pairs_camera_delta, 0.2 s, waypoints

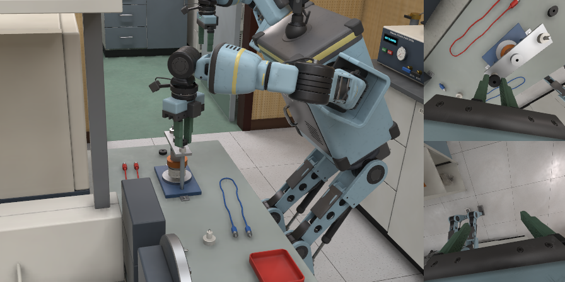R -26 -382 2036, -4 91 41, -30 -41 86, 110. L -75 -2 1338, -4 91 41, 62 -30 73, 24. Base. Camera 716, 4 -91 -42

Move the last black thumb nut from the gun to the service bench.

R: position x=+0 y=+0 z=+0 | L: position x=+0 y=-2 z=+1 rotation rx=+0.3 ry=+2.2 rz=+1.2 grip=-10 | base forward=+0 left=+0 turn_left=+0.0
